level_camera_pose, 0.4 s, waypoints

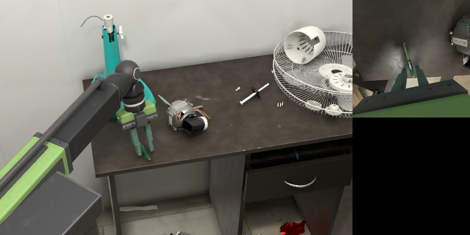R -113 1290 1238, 15 96 -24, 90 -3 43, 28. Camera 1314, -1 68 73, 100 1 0
R472823560515596476590497543028

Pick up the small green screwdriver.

R472818560
